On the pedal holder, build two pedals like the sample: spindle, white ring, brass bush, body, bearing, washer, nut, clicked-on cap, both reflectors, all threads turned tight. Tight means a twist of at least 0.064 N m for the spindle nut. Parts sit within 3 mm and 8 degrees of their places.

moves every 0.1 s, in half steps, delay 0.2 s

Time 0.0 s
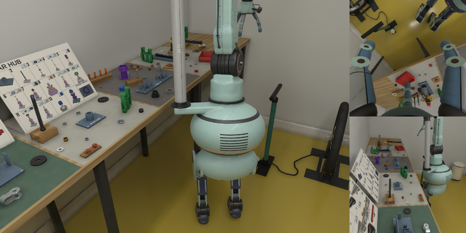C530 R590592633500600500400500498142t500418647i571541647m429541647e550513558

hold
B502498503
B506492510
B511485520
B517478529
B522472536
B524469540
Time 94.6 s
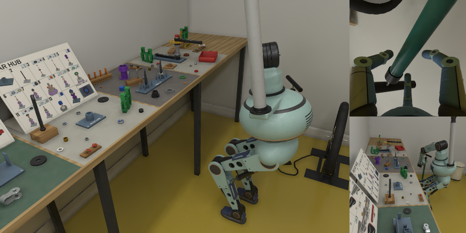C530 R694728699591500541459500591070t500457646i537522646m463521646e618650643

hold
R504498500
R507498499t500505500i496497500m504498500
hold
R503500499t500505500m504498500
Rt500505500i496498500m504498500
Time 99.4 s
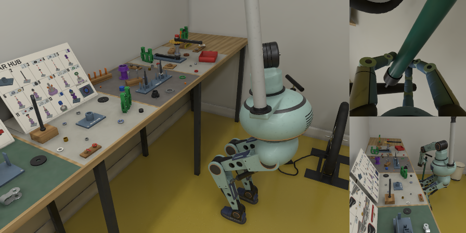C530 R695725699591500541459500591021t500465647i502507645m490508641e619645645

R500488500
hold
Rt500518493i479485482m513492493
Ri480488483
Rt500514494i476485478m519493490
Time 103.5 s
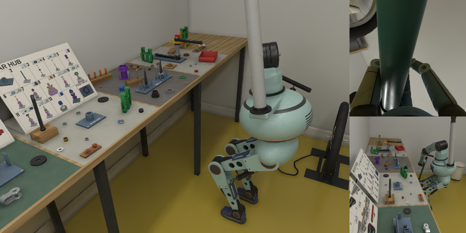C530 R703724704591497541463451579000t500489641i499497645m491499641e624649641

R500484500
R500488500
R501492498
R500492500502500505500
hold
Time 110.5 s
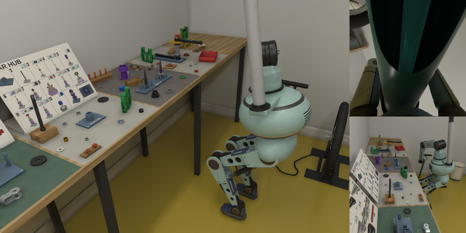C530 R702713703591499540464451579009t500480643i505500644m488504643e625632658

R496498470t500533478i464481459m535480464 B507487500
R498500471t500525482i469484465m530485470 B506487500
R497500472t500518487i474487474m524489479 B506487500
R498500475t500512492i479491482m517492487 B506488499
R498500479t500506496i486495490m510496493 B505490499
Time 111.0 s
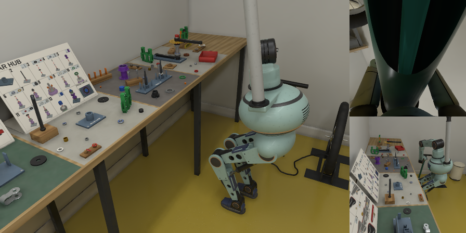C530 R703713703591499540464451579000t500488641i502497641m493499639e626630666

R499500482t500500499i493499496m503500498 B504492500
R499500484t500494502i501503502m496503503 B503494500
R500500491t500492503i504504503m493504504 B502496500
Rt500494503i504504503
Rt500508497i489495493m510495494
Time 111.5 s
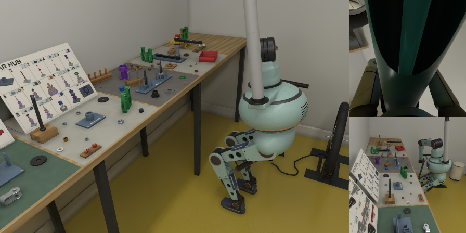C530 R703713703592499540465451579004t500483642i503498642m490502642e627630671

Rt500525487i473485475m527485478
Rt500533477i465481458m536481463
Rt500525482i469484464m531484469
Rt500518487i474486473m525489478
R501500498t500512492i480489481m519492485
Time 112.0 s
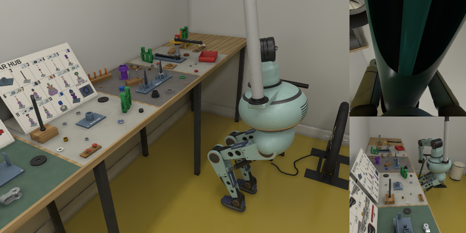C530 R703713704592499540465451579000t500489641i501498641m492499640e627630671

Rt500506496i487492489m512496492
Rt500500499i494496495m505500497
Rt500495502i501501501m497504502
R500500500500500500500t500492503i505503503m494506504
hold
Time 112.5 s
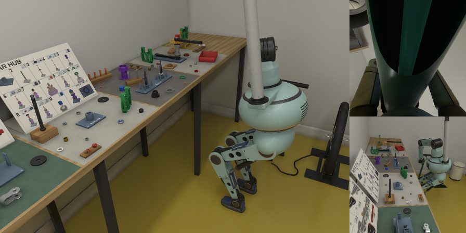C530 R703713703592499540465451579003t500485642i502498642m490500641e627630671

Rt500498502
Rt500502501i500501501m499501501
Rt500505500i496499499m503499500
Rt500519492i478489485m521489487
Rt500529482i466482466m534482470
Rt500529478i466482460m534481464
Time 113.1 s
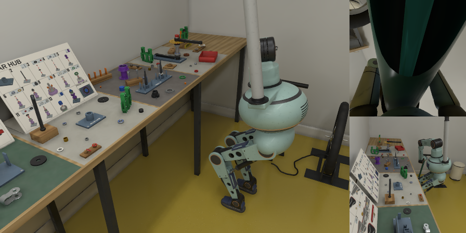C530 R703713703592499540465451580006t500483644i504500644m489504644e627630671

Rt500521485i472485470m527486474
Rt500515490i478488479m521490483
Rt500509495i484492487m514494490
Rt500503498i491496494m506498496
Rt500497501i499501500m499502501
Rt500493502i504503502m494504503
hold
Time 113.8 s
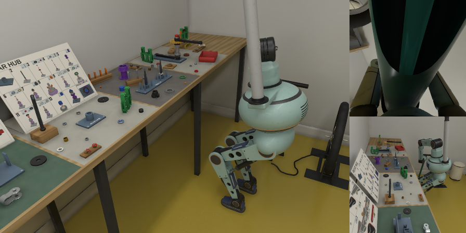C530 R703713703592499540465451580002t500486643i502498643m491501642e627629671

Rt500499500i501501500m498501500
Rt500516492i482490485m518490487
Rt500529482i468483467m532482470
Rt500529480i467483462m533482466
Rt500521486i473486472m526487476
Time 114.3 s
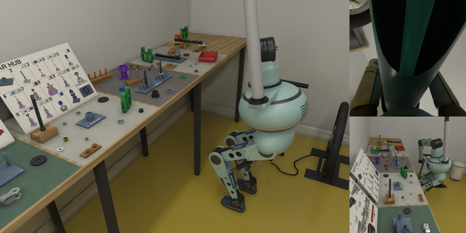C530 R703713703592499540465451580000t500488642i502498641m492500641e627630671

Rt500514491i479489481m519491485
Rt500508495i485493488m513495491
Rt500502498i491498495m505499497
Rt500496501i499502501m498503502
Rt500493503i504504504m494505504
R501500498
R500500496500502500500t500506497i493497494m507496495
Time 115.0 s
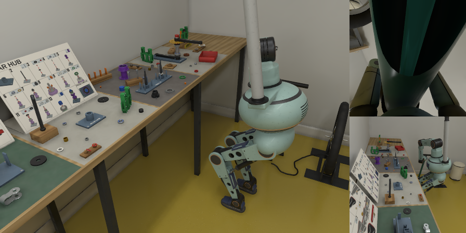C530 R703713703592499540465451580004t500484643i503499643m489503643e627630671

R498500490500506500500t500522487i475486476m525486479
R495500487500508500500t500532477i465481458m536480462
R494500480500512500500t500523484i471485468m529485472
R492500474502514501500t500516490i477487478m523490482
R489500471502518501500t500509494i484489485m516497490
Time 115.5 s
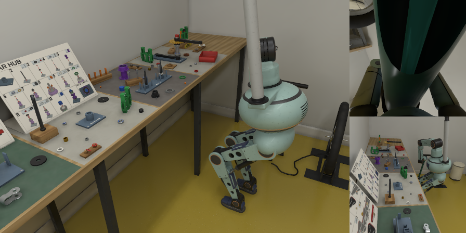C530 R702713700594499534470451582000t500490640i500500640m492495638e625629671

R488500468500520500500t500504498i492492492m509501496
R484500464500522500500t500498501i499496498m502504501
R481500460500526500500t500492504i507500504m495508506
R481500456501528498500i507501503m494508505
R477502454501530498500t500497502i503500502m497505503
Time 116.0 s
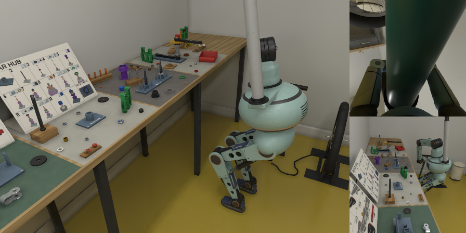C530 R698713690599500515487451586002t500486642i502501642m489498641e619629673

R474502452500530500500t500515493i482490486m518491488
R471500453502532501500t500529482i468482467m533482470
R471500453501534498500t500530478i467482461m534481464
R469500453501534498500t500523483i471485468m529486472
R465502451500534500500t500516488i477486477m522492482
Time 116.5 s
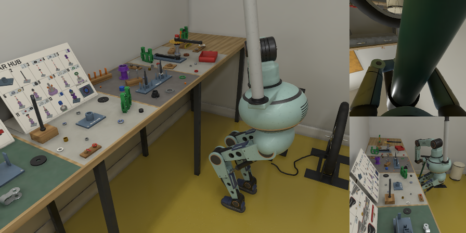C530 R691713677599500486512451586000t500490641i501500641m492496639e613630674

R465500453500536500500t500510494i486488486m516498491
R464500455500536500500t500504497i493492492m509502496
R463500456501534498500t500498501i500496499m502506502
R462500458501534498500t500492503i507500504m494510506
R463500461500536500500i507500504
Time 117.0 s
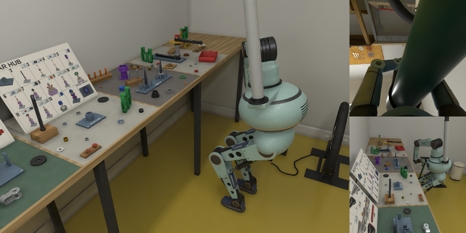C530 R680714663589499455539451578000t500488642i500502641m491495639e609631674

R463500461500536500500t500497501i503500501m497506503
R464500463500534500500t500515493i482490485m517491488
R464500468500532500500t500529482i468482466m532482470
R464502468500532500500t500530479i467482461m533482464
R467500471501530498500t500523484i471484469m528486473
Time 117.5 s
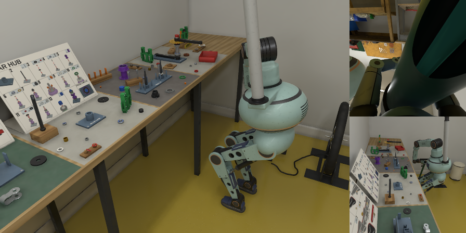C530 R669714653571499429562451562000t500489642i502499641m492500640e610633673

R469500477500528500500t500516489i477486477m522491482
R470500479502526501500t500519487i475484474m525491480
R473500481500524500500t500514492i479487482m521494487
R476500485500522500500t500516490i477486480m523494485
R478500485500518500500t500514492i475485482m521495488
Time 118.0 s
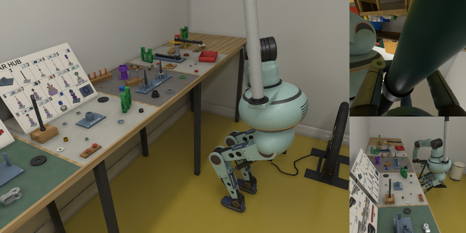C530 R660714646551500414575451544000t500490642i501500641m492496639e612634673

R482500487500516500500t500510496i480488488m516498493
R485498491500514500500
R490498493500510500500i479488485
R494498495m517498491
R497498497503502499500t500513493i478488483m518498490
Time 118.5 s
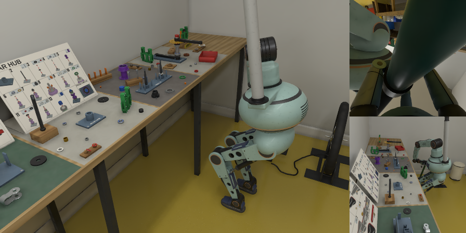C530 R655714643538499408581451534000t500488644i501500645m492496642e614635672

Rt500517490i473485477m522496486
R500498500t500520487i470483471m526493481
Rt500524484i466481465m530491476
Rt500526481i463479459m533490471
Rt500529478i461478453m536488466
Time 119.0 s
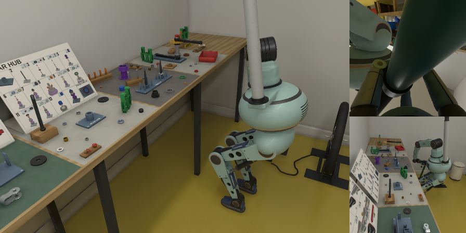C530 R655714642538499407581451533000t500489644i500500645m492495642e614635672

R500500500
R502504501502500501500t500528479
R503508503505500503500i472474457m536492469
R504514506508498502500
R506520507510494502500t500524483i478477465m534494473
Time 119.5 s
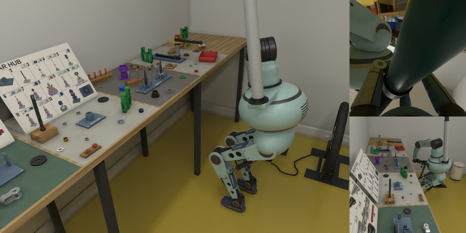C530 R655715643538501408581452533006t500491642i489504642m491491640e614635672

R507526510510488502500t500526481i476476460m536493469
R509528513512486503500t500526480i476476459m537492468
R510530516510482502500i472474458
R509534518509478500500i473474458m537492469
R511532518507476499500t500525481
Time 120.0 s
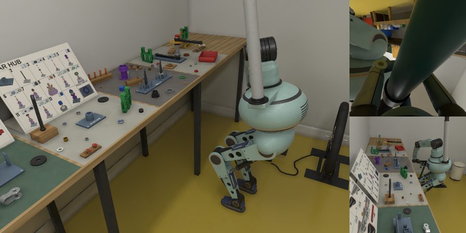C530 R658722646548511413579450537006t500492642i489504642m491491640e612635672

R512528521505474498500
R513526524501472498500
R514522526499472497500
R517516530495472496500i475475459
R517510530490470493500i476476460
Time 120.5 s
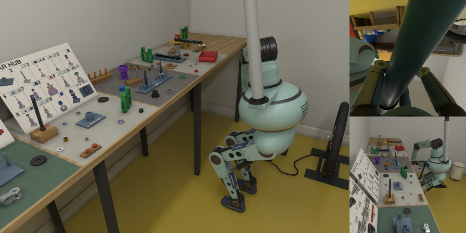C530 R662730653567512427567448553006t500492642i488504642m491491640e606641670

R516504532489470490500
R517500534488468492500
R518496537486468491500t500517487i477476464m536497471
R517494539486468491500t500513491i482475470m531501476
R518492542486466491500t500510493i485474473m529502478
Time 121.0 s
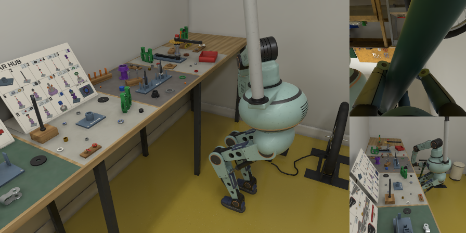C530 R667730662585500448546451574013t500504634i478505634m498483634e602649667

R517494543486466491500t500509494i486474472m531500475
R519494544488466492500t500511494i486472471m536497468
R518494546490466493500t500512494i486472470m538496466
R518496546490468493500t500512493m538496465
R519498549490468493500
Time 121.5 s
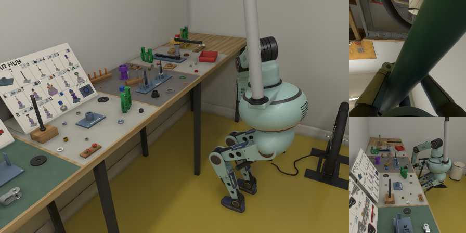C530 R673728675597491477519462591016t500508634i477507635m496485640e601651666

R519500549492468494500
R520502547493470497500t500512491m539494463
R519504544492472498500
R519504544492474498500
R519506544492476498500t500513490
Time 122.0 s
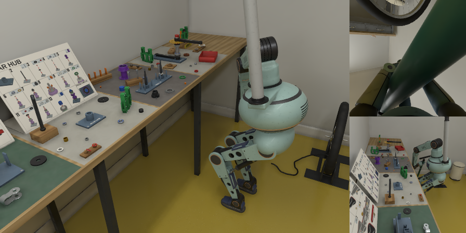C530 R678728689599488505492473596017t500509635i477508635m497486640e604652665

R520508542491480500500
R520508538493484501500
R521508536495486502500
R522512534494488504500
R522512532494492504500
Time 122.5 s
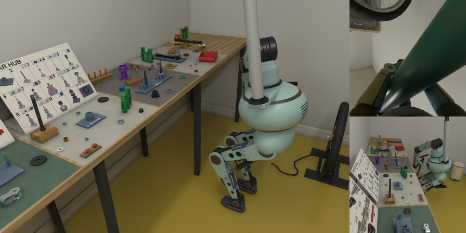C530 R683729701597492522477482596017t500510636i476507634m497485640e608652665

R522512528495496502500
R519512526495498502500m539494462
R518512524497500503500
R517512521498500504500
R517512517499500502500
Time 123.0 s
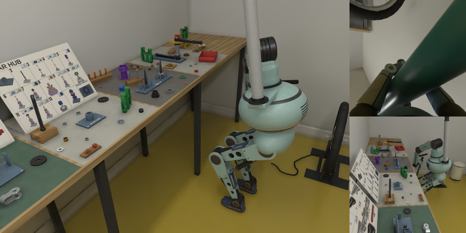C530 R688731710597497526474489596018t500511635i476507634m497485641e612653664

R514512513499498502500
R511510510499498502500i487472471
R509510509
R507508503500500500500
R504506500
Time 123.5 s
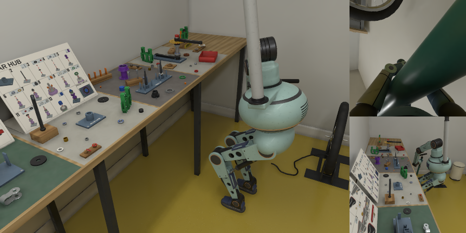C530 R691733715596500526474491596018t500511635i476507634m497485641e615656662

Rt500512489
hold
Rm538495463
hold
hold
R502498496t500511490m538495462
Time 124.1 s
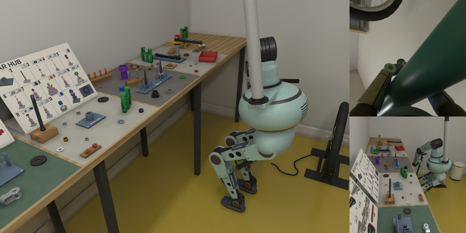C530 R691734715596500526474492596019t500511635i475507634m498485640e615657661

R502494496
R502488496
R501480498
R498476499
R496478500499502497500i488472472
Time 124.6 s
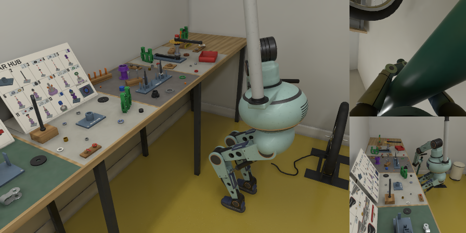C530 R691732715596500526474492596019t500512635i475507634m497484641e615654663

R492480498497504497500
R487480499495504496500
R483484499494504495500
R482490501494504495500
R482492501494506493500
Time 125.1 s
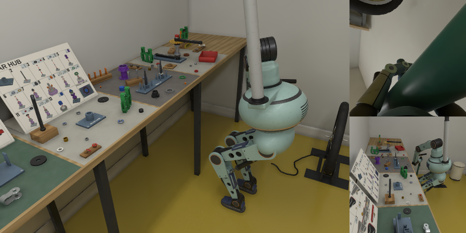C530 R689726714597498523476496597019t500511635i475506634m498484640e612649666

R483496499494506493500
R485498500494504495500
R487498500495502496500t500509493i491474477m535497468
R489498499497502497500t500505496i494476483m533499473
R494500499t500510491i489473473m538496462
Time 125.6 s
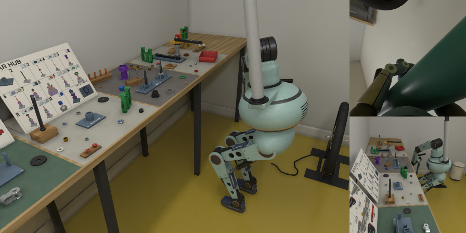C530 R684724715598494519481502598021t500512634i475506633m498484640e609652665

R497500501499500497500
R498500499
hold
hold
R500502504501498503500
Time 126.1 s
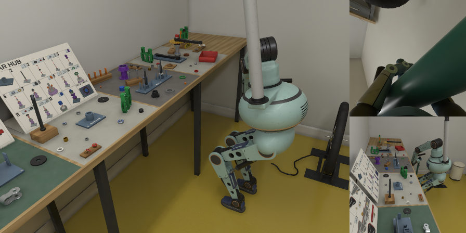C530 R683724715598492517483504598021t500512635i475506633m498484640e609653664

R500502509
R500502513503498503500
R502504521505498504500
R503508526505496504500
R504510530504492506500t500511490
